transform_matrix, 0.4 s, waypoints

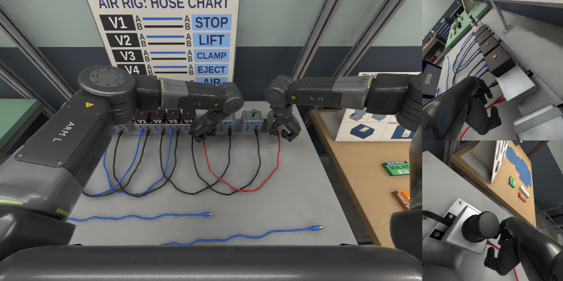R 457 -277 900, -10 19 -98, -18 -97 -17, 10, tips 17 29 107, 17 65 108, 6 43 74, -10 40 66, -22 39 59. L 457 26 902, -2 -11 -99, 6 -99 10, 10, tips 18 -29 106, 18 -65 108, 6 -44 74, -10 -41 65, -21 -39 59. Base. Head 0 54. Camera 72 -2 1425, 58 0 -82, 0 -100 0
right matrix: 0.979 -0.176 -0.103 0.457 -0.154 -0.969 0.194 -0.277 -0.134 -0.174 -0.976 0.900; gripper: 0.010; thumb: 0.017 0.029 0.107; index: 0.017 0.065 0.108; middle: 0.006 0.043 0.074; ring: -0.010 0.040 0.066; little: -0.022 0.039 0.059
left matrix: 0.998 0.056 -0.016 0.457 0.054 -0.993 -0.105 0.026 -0.022 0.104 -0.994 0.902; gripper: 0.010; thumb: 0.018 -0.029 0.106; index: 0.018 -0.065 0.108; middle: 0.006 -0.044 0.074; ring: -0.010 -0.041 0.065; little: -0.021 -0.039 0.059
base: 0.000 0.000 0.000
head: -0.001 0.944

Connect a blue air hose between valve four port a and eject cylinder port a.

right matrix: 0.979 -0.177 -0.101 0.427 -0.155 -0.969 0.192 -0.277 -0.132 -0.173 -0.976 0.940; thumb: 0.018 0.028 0.106; index: 0.017 0.065 0.107; ring: -0.010 0.040 0.067
left matrix: 0.968 0.251 0.009 0.408 0.250 -0.960 -0.124 0.066 -0.023 0.122 -0.992 0.942; index: 0.017 -0.066 0.108; ring: -0.010 -0.040 0.065; little: -0.021 -0.039 0.058
head: -0.003 0.943
